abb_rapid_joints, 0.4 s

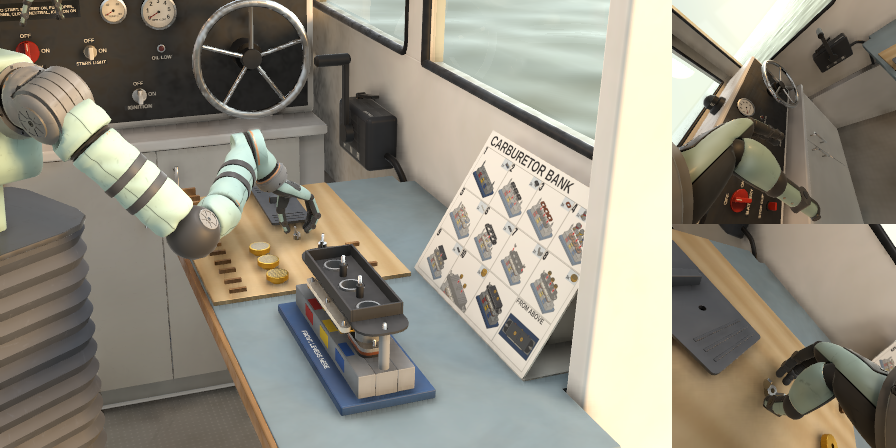R joints 23 39 -18 101 45 -103 90, 508 -337 34, 0 0 -100, 84 -54 0, 26, tips 13 20 104, 18 59 105, 3 58 105. L joints 59 99 -27 113 119 -94 64, 441 370 382, 0 0 -100, -100 0 0, 81, tips 13 10 103, 18 -89 104, 3 -89 105. Torso joints 315. Base. Camera -817 -1516 786, 72 58 -39, 63 -78 0
T_ROB_R: MoveAbsJ [23.2,38.8,-17.9,100.7,44.8,-103.4,90.2], vmax, fine, tool0;
T_ROB_R: g_MoveTo 26.3;
T_ROB_R: Set_thumb [13.2,19.6,104.3];
T_ROB_R: Set_index [18.0,58.9,104.8];
T_ROB_R: Set_middle [3.1,58.1,105.2];
T_ROB_L: MoveAbsJ [59.0,98.7,-27.4,112.5,118.5,-93.8,63.9], vmax, fine, tool0;
T_ROB_L: g_MoveTo 80.6;
T_ROB_L: Set_thumb [12.7,10.3,103.3];
T_ROB_L: Set_index [17.8,-89.0,104.3];
T_ROB_L: Set_middle [3.5,-89.5,105.3];
Set_torso [315.1];
Set_base [0.0,0.0,0.0];

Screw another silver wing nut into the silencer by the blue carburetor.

T_ROB_R: MoveAbsJ [22.6,38.5,-18.8,99.3,42.8,-100.5,89.6], vmax, fine, tool0;
T_ROB_R: Set_thumb [13.4,19.7,104.3];
T_ROB_R: Set_middle [3.1,57.3,105.2];
